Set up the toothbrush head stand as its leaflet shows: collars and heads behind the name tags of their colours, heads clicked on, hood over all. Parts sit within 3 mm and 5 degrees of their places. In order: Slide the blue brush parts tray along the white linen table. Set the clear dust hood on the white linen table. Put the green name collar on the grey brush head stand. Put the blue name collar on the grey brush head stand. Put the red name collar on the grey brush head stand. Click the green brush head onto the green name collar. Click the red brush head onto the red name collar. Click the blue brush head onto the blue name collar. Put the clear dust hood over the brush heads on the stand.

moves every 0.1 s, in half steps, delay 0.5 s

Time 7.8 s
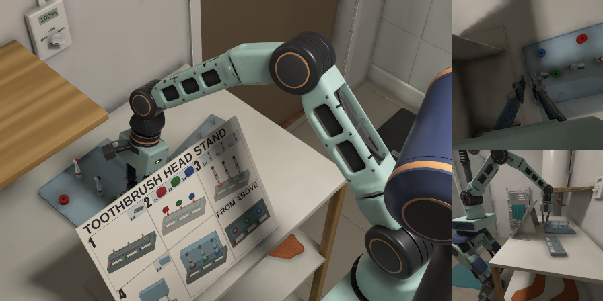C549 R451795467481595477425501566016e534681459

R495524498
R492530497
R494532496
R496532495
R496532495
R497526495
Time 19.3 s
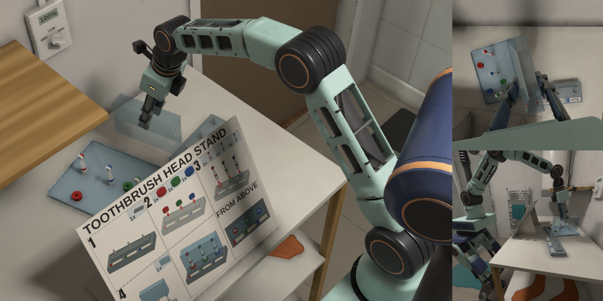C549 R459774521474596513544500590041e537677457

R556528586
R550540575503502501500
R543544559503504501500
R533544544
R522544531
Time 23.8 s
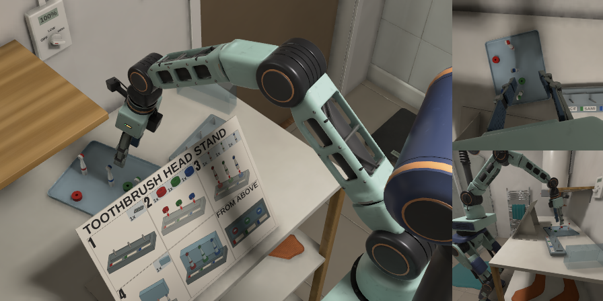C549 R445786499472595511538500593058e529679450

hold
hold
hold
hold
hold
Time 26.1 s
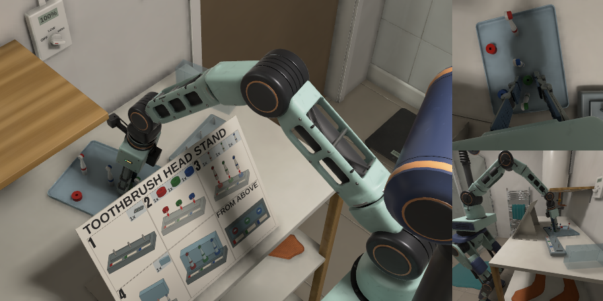C549 R443806493473596511536500593029e522686451

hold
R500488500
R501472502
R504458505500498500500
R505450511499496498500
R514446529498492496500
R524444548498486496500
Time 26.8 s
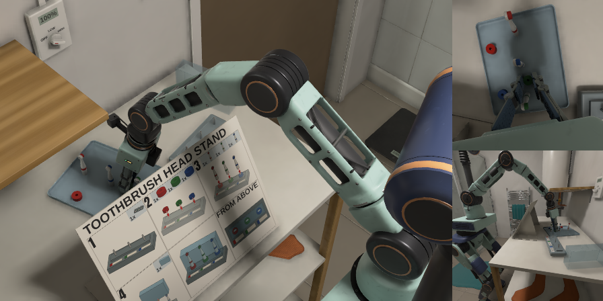C549 R443806493473596511536500593023e522686451

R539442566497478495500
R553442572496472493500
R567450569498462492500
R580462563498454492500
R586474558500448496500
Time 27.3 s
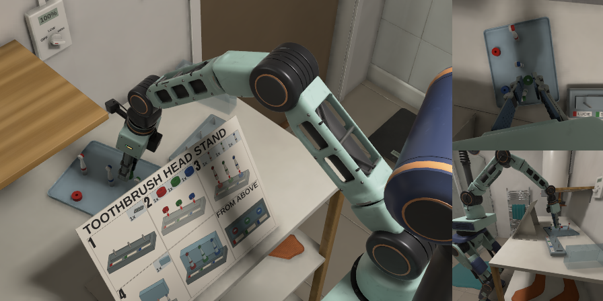C549 R444794496473596510533499594024e527681451

R587484555501446502500
R582496549498450505500
R569510542497456508500
R560524535497460508500
R548530530497468508500
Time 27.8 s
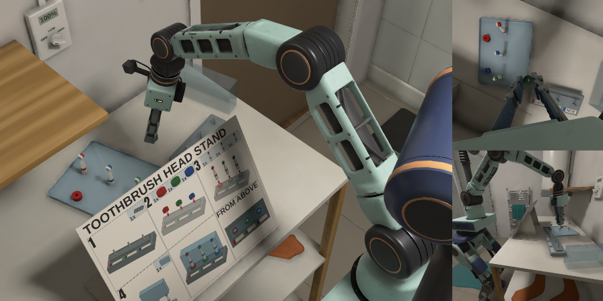C549 R460780513478598501503500600023e539680462

R533532522498478505500
R522532514499486503500
R512528507501492502500
R506520504
R503512501500500500500
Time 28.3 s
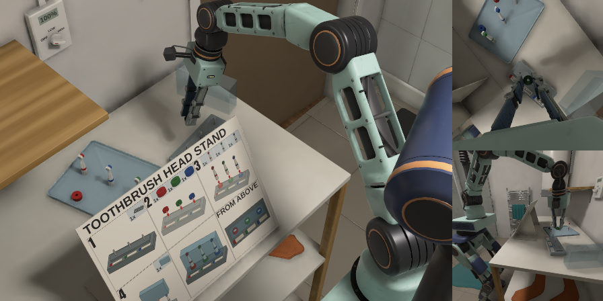C549 R481781526476597489459500591023e554683473

hold
hold
hold
hold
R496508497
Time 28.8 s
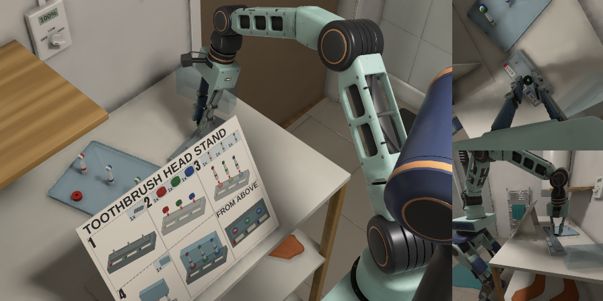C549 R487788529475596485448500585023e558688479

R496514495
R496516495
R499512498
R500512500
R500514500
R500518500
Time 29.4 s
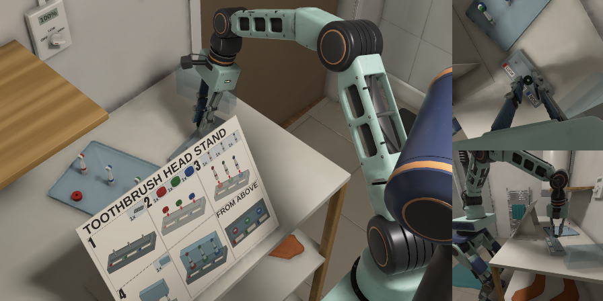C549 R487790529475596485448500585023e557688479

R500520500
R500520500
R500520500
R500516500
R500512500
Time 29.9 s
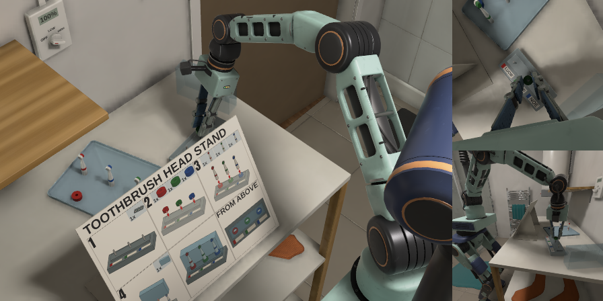C549 R486794528475596485448500585023e557690480

R500506500
hold
hold
R500502500500500500512
hold
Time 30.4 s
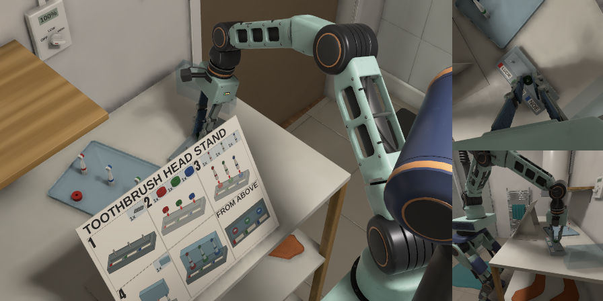C549 R486799529475596485448500585023e556692481

hold
R500500500
R500490500
R504474503
R504454500
R502440495500498500500
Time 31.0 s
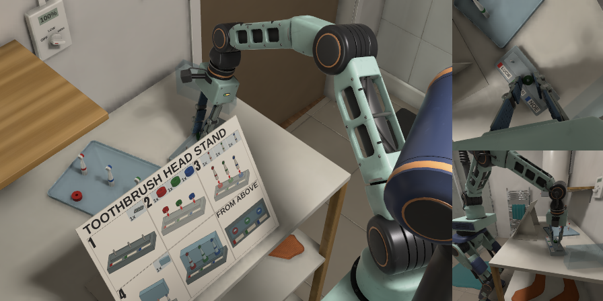C549 R486800529475596485448500585035e556693481

R485438478
R462446454499496498500
R441456429499494498500
R428468417501492497500
R424480413502490499500
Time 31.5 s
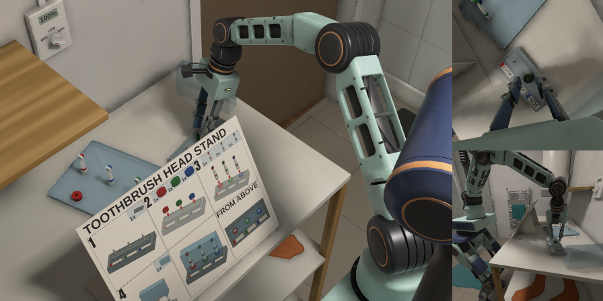C549 R487794529475596485448500585035e557690480

R423492411500488500500
R422498409498488501500
R422508409498486501500
R427518415498486501500
R434528421498486501500
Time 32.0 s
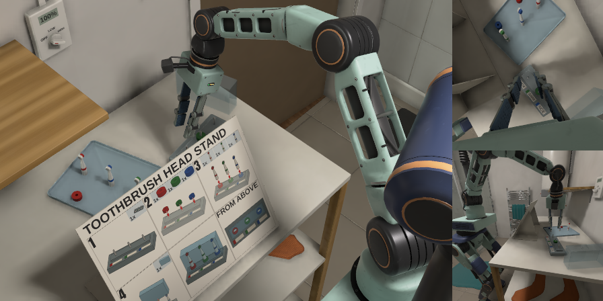C549 R476781515476596484444500583035e553681472

R447534433498486501500
R458538442499488503500
R468538458501492502500
R479538470500496500500
R485532483
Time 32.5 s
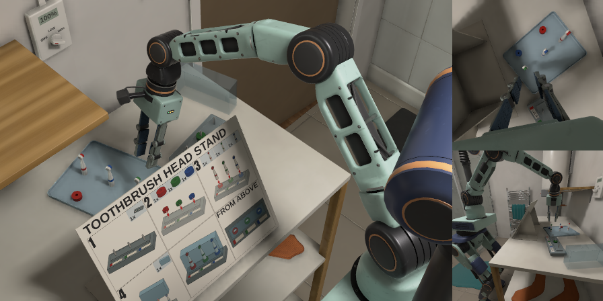C549 R455782491478596481435500576035e541682465

R493526490
R497514495
R499506498
hold
R500500500500498500500
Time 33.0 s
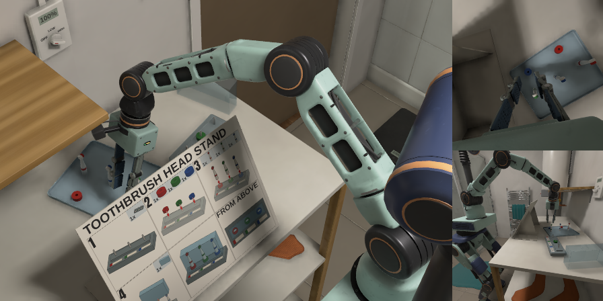C549 R444792477480596479428500569035e532687463

hold
hold
R497512499
R494526496
R493538495
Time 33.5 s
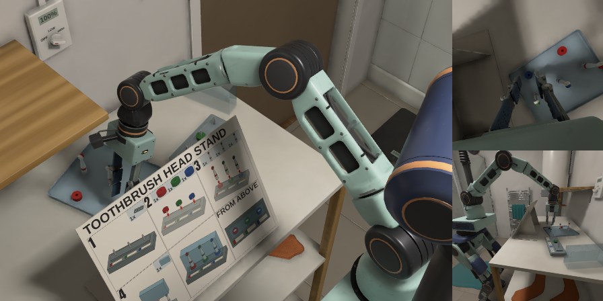C549 R443795475480596479428500569035e530689463

R493540495
R495536494
R496528495
R498516496
hold
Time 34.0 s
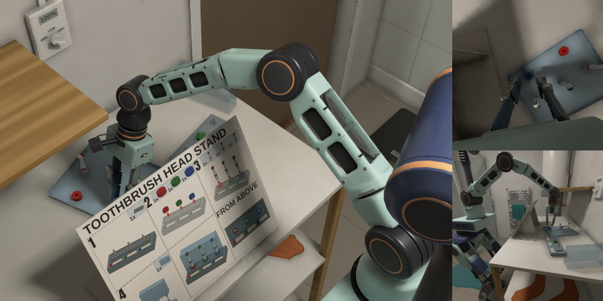C549 R442799475480596478427500569035e529691464

hold
hold
hold
R500500500500500500465
hold
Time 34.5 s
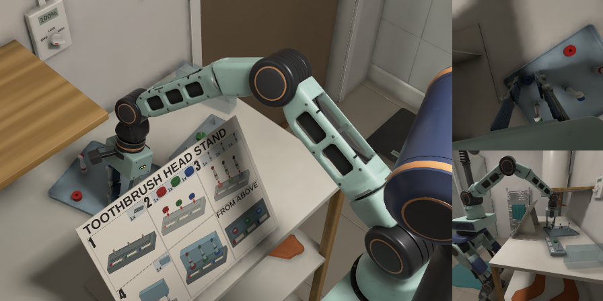C549 R441806474480596478427500569035e526695465

hold
hold
hold
hold
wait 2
R501486502
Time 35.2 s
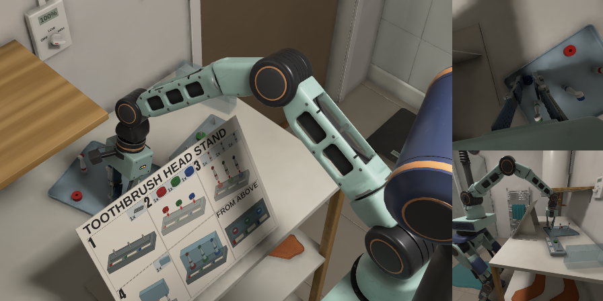C549 R441806474480596479427500569024e526695465

R501472502
R503458501499502503500
R506450504497504504500
R518440514494506505500
R532436524490512507500
R548432539489516510500e563454507
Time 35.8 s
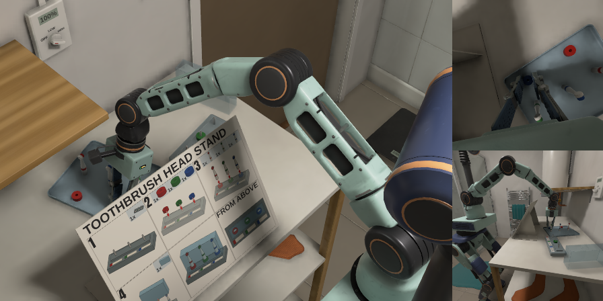C549 R441805474480596479427500569023e527695465

R559432551492520506500e567452500
R567444569500520496500
R570462584507518488500
R571474594507514488500
R574482595505510491500
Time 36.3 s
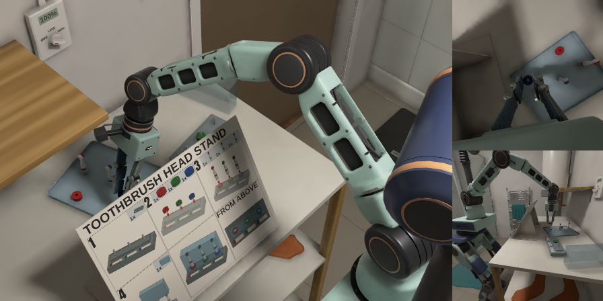C549 R445791477474594477432499573023e536686465

R574490597504506494500
R571498594
R566508593502502499500
R564518593
R558526587
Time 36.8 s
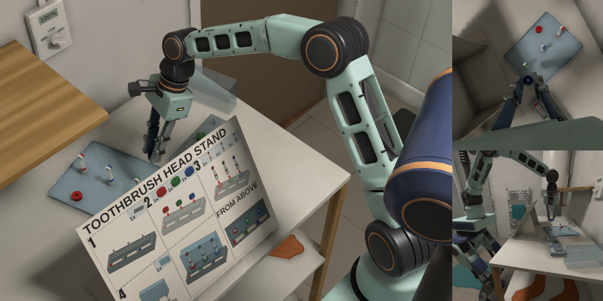C549 R463777496473595482445500583023e548677464

R550530578
R542532566
R536532556
R527532542
R519530531
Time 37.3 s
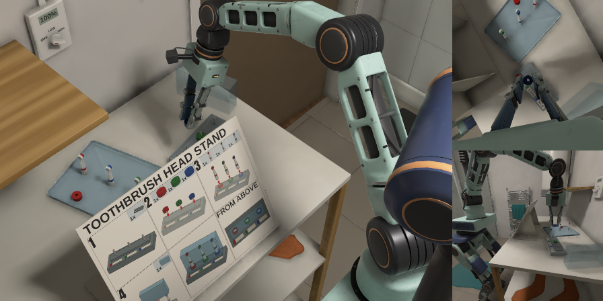C549 R482778522475596484448500585023e556682473

R511524519
R504518509
R501510502
hold
hold
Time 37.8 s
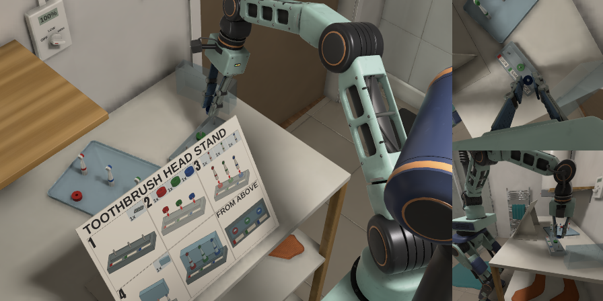C549 R493786539475596484448501585023e559692482

hold
R500500500
hold
hold
R500504500
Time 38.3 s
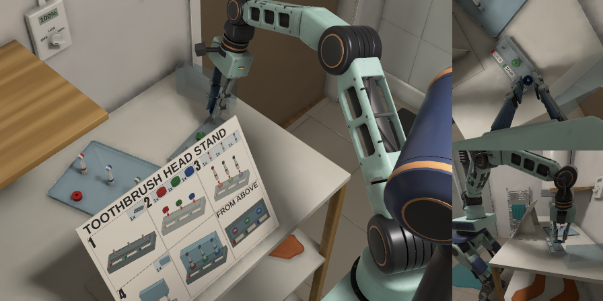C549 R495790541475596485448500585023e559695484

R499508498
R499510498
R499510498
R499512498
R500512500
R502516499
R502520499
R500524500
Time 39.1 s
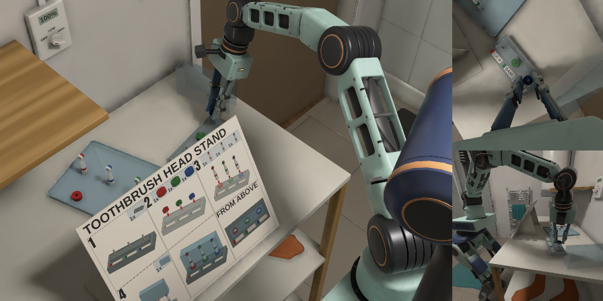C549 R495792541475596485448500585023e559696484

R500522500
R500516500
R500512500
hold
hold
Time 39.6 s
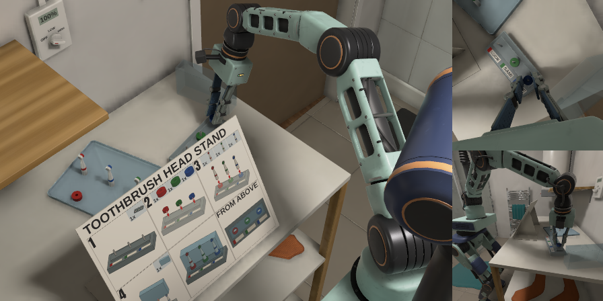C549 R495796541475596484448500585023e559697485

hold
hold
R500502500500500500511
hold
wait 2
R501490502
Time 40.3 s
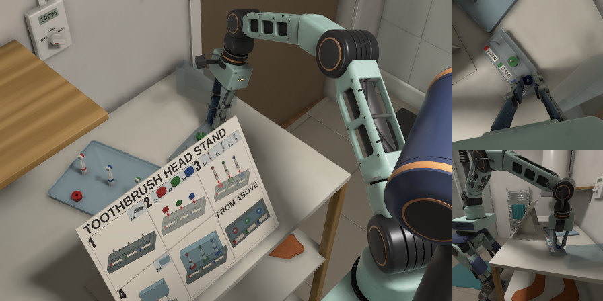C549 R495799541475596485448500585023e559699486

R504474503
R504456500499502503500
R505438496497502504500
R495430480495504509500
R480426459491508518500
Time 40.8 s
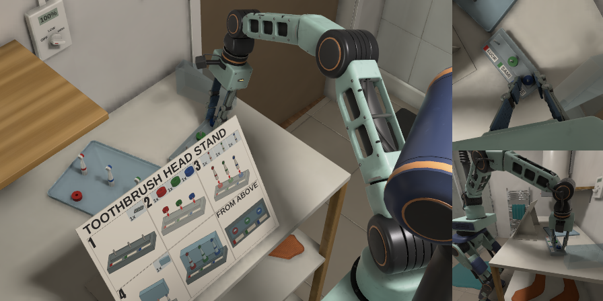C549 R495800541475596484448500585035e559699486

R464432440485512528500
R449444433479516535500
R441460433479518539500
R432470435481520543500
R425484439483522542500
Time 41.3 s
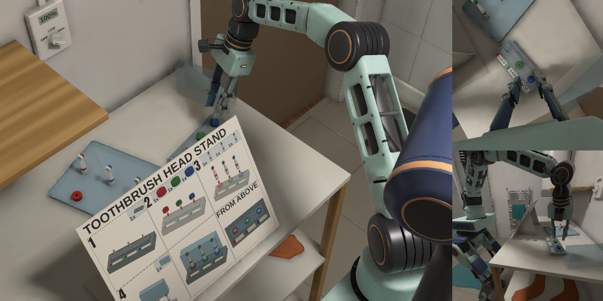C549 R494785538470594483450499587035e562692483

R415496439485522538500
R407506441490520529500
R402514441494518519500
R401522444497512508500
R402530446501506497500
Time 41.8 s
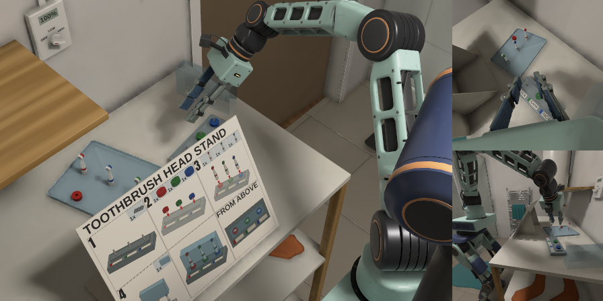C549 R479773520437574477465499594035e575683478

R401536448502498490500
R402542450505490487500
R411544455505486484500
R420542459505482482500
R432542466505484484500
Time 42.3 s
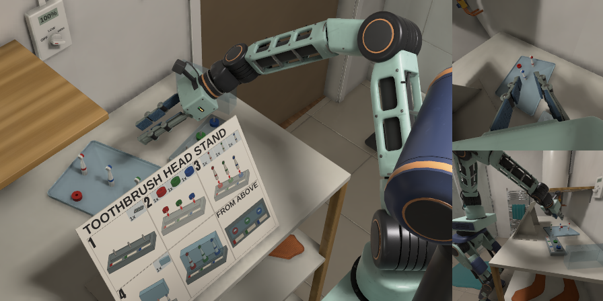C549 R456776506422560483479500598035e576687482

R442540473505486488500
R453536476505488491500
R464532482504492494500
R474528488503496496500
R485520492501498497500
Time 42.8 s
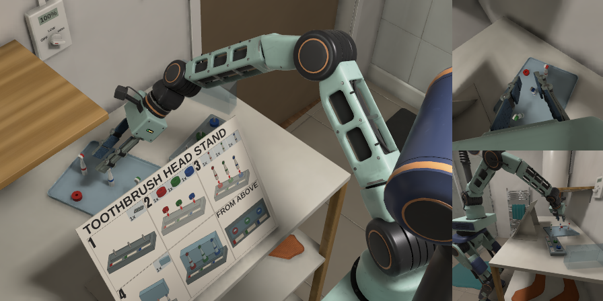C549 R429787493433571477468501595035e547693478

R491514495502498499500
hold
hold
hold
hold
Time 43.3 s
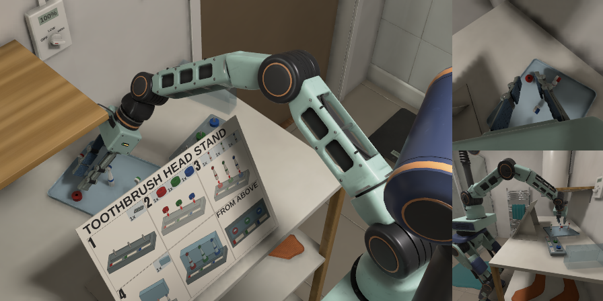C549 R418796488441576473460501592035e531702473

hold
R497514499500500500495
R492528497
R491534495
R492532497
R494526496
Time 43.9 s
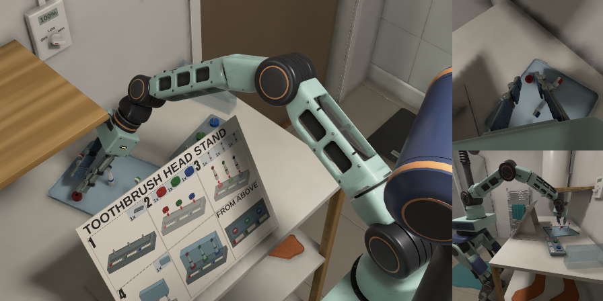C549 R418797487441576474459500591035e529704473

R492518497
R489510496
R488504495
hold
hold
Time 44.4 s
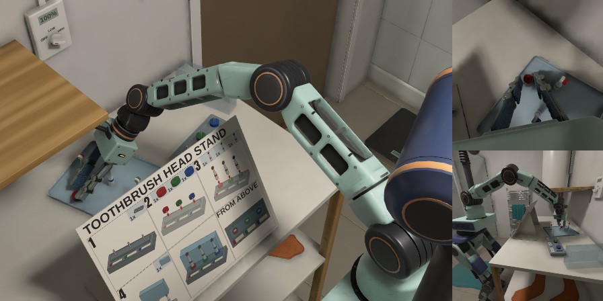C549 R416804487441576473459500591030e527708474

hold
hold
hold
R498500501500500500470
hold
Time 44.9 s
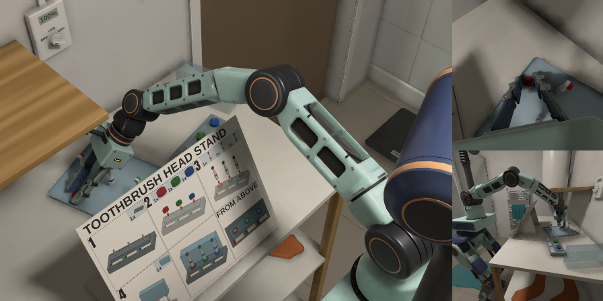C549 R414807485441576474459500591030e525711473

hold
hold
hold
hold
hold
hold
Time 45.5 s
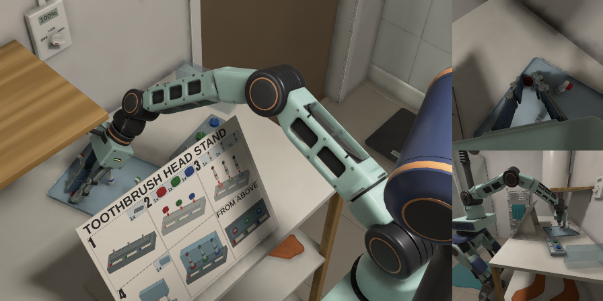C549 R414806486441576474459500591024e525711473

R502486499
R502472499
R503456501
R509452505501500497500
R526442512503502492500e506446477
R544438521505502487500e513438471
R563434529505500484500
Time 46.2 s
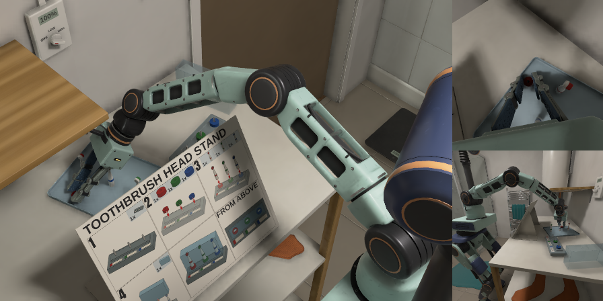C549 R414806486441576474459500591024e525710473

R578440537506500486500
R594446545504500489500
R599460547
R605472551499498498500
R607484550
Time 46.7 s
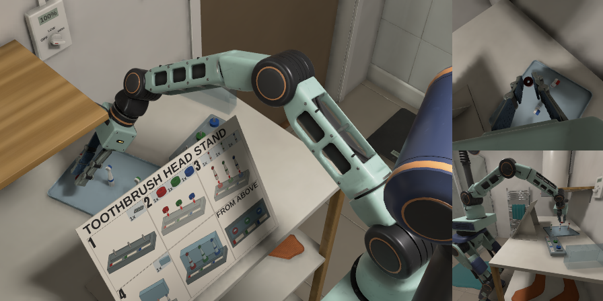C549 R419791488444580476461500592024e528698469

R608492552498498501500
R603500550497498504500
R588510544495498509500
R577520538495498512500
R564530531495500512500
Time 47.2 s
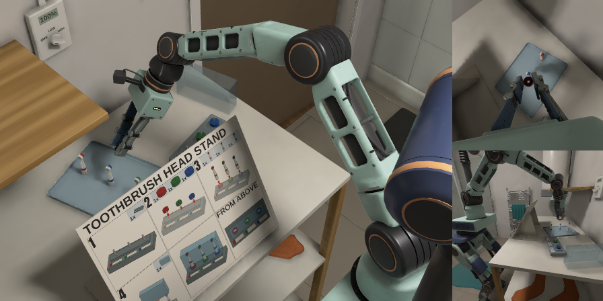C549 R444778500450584479461500592024e543683468

R549534523495500509500
R532536515496500506500
R521536510
R512530505499500503500
R505520502
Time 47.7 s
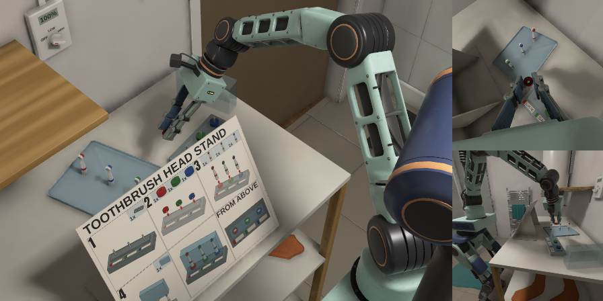C549 R470780513446581476460500591024e562681475

R503512501
hold
hold
hold
hold
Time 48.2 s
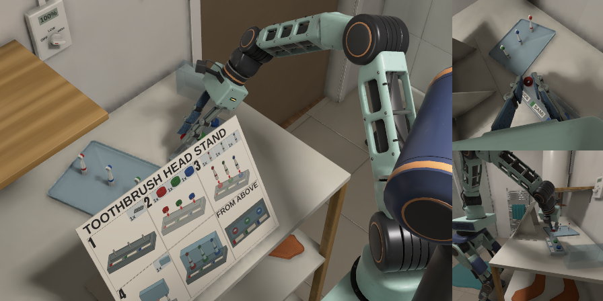C549 R479789516441576474459500591024e569687481

R500506500
R500510500
R500512500
R500512500
R500512500
R500512500
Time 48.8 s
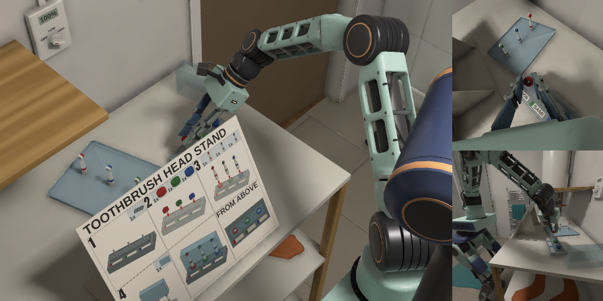C549 R479790517441576474459500591024e570688482

R500516500
R500520500
R500524500
R500522500
R500516500
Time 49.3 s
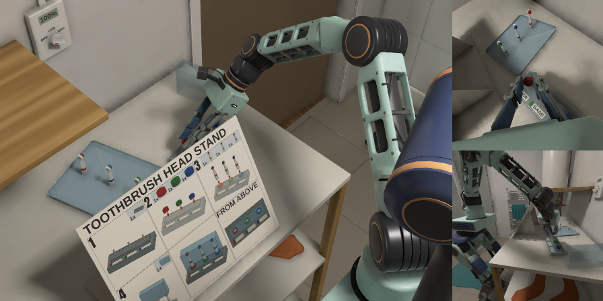C549 R479794516441576474459500591024e569690483

R500512500
hold
hold
hold
hold
